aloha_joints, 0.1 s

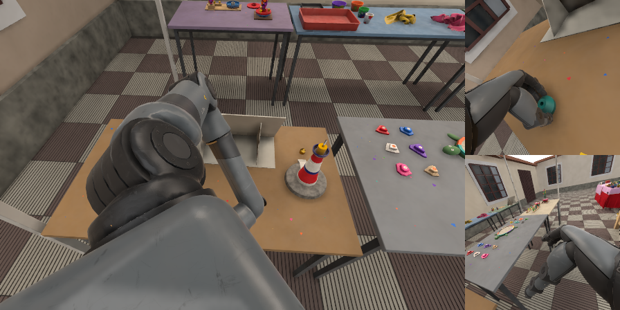R joints -39 39 36 130 -108 46 -141, 422 -349 373, 47 58 -67, 81 -58 6, 96, tips 17 -13 122, 29 106 124, 6 107 125, -18 107 121. L joints 46 63 -110 108 -136 78 7, 211 335 19, 1 0 -100, 27 -96 0, 37, tips 16 -19 123, 26 -73 125, 6 -72 124, -13 -40 59. Torso joints 790. Base. Head 56 52. Camera 92 63 778, 34 51 -79, 83 -55 0
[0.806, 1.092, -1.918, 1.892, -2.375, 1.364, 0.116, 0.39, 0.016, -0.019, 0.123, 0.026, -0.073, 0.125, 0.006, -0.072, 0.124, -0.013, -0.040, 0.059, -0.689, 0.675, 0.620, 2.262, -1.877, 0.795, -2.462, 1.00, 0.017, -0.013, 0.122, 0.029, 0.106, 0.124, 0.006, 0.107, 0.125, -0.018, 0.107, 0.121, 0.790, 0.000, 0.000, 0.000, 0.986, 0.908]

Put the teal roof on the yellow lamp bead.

[0.853, 1.152, -1.919, 1.980, -2.353, 1.405, 0.100, 0.23, 0.018, -0.034, 0.121, 0.025, -0.064, 0.123, 0.006, -0.065, 0.122, -0.013, -0.041, 0.058, -0.690, 0.674, 0.621, 2.262, -1.875, 0.795, -2.463, 1.00, 0.017, -0.013, 0.122, 0.029, 0.106, 0.124, 0.006, 0.107, 0.125, -0.018, 0.107, 0.121, 0.790, 0.000, 0.000, 0.000, 0.985, 0.908]
